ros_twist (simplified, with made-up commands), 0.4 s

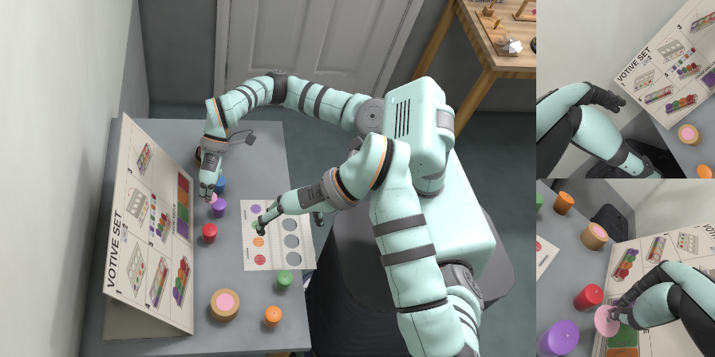R 547 -118 911, 5 12 -99, 37 92 13, 0, tips 13 35 104, 14 44 105, 5 37 53. L 434 129 1194, 0 0 -100, -100 0 0, 81, tips 13 10 103, 18 -89 104, 3 -90 105. Camera 610 512 1881, -18 -56 -81, -98 14 12

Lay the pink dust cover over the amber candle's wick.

right_twist: {linear: {x: -0.008, y: -0.276, z: 0.001}, angular: {x: 0.20, y: -0.10, z: 0.00}}
right_gripper: {position: 0.000}
right_thumb: {thumb_x: 0.000, thumb_y: 0.000, thumb_z: 0.000}
right_index: {index_x: 0.000, index_y: 0.000, index_z: 0.000}
right_middle: {middle_x: 0.000, middle_y: 0.000, middle_z: 0.000}
left_twist: {linear: {x: -0.001, y: -0.001, z: 0.000}, angular: {x: 0.00, y: 0.00, z: 0.00}}
left_gripper: {position: 0.081}
left_thumb: {thumb_x: 0.000, thumb_y: 0.000, thumb_z: 0.000}
left_index: {index_x: 0.000, index_y: 0.000, index_z: 0.000}
left_middle: {middle_x: 0.000, middle_y: 0.000, middle_z: 0.000}
